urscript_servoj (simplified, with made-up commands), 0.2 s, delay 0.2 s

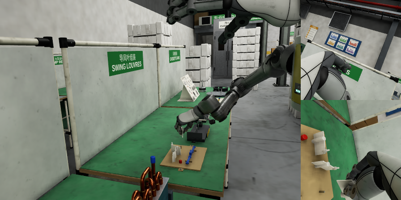R joints 12 65 -48 125 -4 -74 45, 527 -406 122, 17 -55 -82, 97 23 5, 0, tips 17 42 134, 25 58 135, 6 56 135, -11 47 60. L joints 23 54 34 118 -107 65 -121, 556 346 607, 57 -75 -33, -81 -43 -40, 104, tips 9 10 133, 25 -112 135, 6 -113 135, -11 -113 131. Torso joints 817. Base. Camera 635 777 557, 5 -98 -21, -100 -4 -5
right: servoj([0.2049, 1.1274, -0.8453, 2.1841, -0.0745, -1.2952, 0.7923])
right: rq_move(255)
right: set_thumb([0.017, 0.042, 0.134])
right: set_index([0.025, 0.058, 0.135])
right: set_middle([0.006, 0.056, 0.135])
right: set_ring([-0.011, 0.047, 0.060])
left: servoj([0.4046, 0.9361, 0.5924, 2.0611, -1.8750, 1.1385, -2.1122])
left: rq_move(0)
left: set_thumb([0.009, 0.010, 0.133])
left: set_index([0.025, -0.112, 0.135])
left: set_middle([0.006, -0.113, 0.135])
left: set_ring([-0.011, -0.113, 0.131])
set_torso([0.817])
set_base([0.000, 0.000, 0.0000])

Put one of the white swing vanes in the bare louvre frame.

right: servoj([-0.0869, 1.4859, -0.6770, 2.1337, -0.1368, -0.5848, 0.7680])
right: set_thumb([0.016, 0.052, 0.130])
right: set_index([0.024, 0.053, 0.134])
right: set_middle([0.006, 0.051, 0.133])
right: set_ring([-0.011, 0.046, 0.060])
left: servoj([0.4047, 0.9359, 0.5919, 2.0597, -1.8749, 1.1382, -2.1133])
